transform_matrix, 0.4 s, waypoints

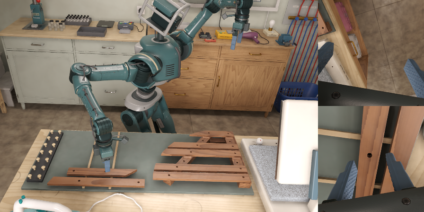R 135 -643 77, 0 1 -100, 77 -64 0, 46. L 414 117 451, 1 0 -100, 0 100 0, 110. Base. Camera 708 -1306 952, -38 75 -55, 87 48 5
right matrix: 0.635 0.772 -0.001 0.135 0.772 -0.635 0.007 -0.643 0.005 -0.005 -1.000 0.077; gripper: 0.046
left matrix: -1.000 0.000 0.006 0.414 0.000 1.000 0.000 0.117 -0.006 0.000 -1.000 0.451; gripper: 0.110
base: 0.000 0.000 0.000

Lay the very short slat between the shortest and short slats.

right matrix: 0.869 0.495 -0.001 0.086 0.495 -0.869 0.002 -0.667 0.000 -0.002 -1.000 0.054
left matrix: -1.000 0.000 0.005 0.414 0.000 1.000 0.000 0.117 -0.005 0.000 -1.000 0.451
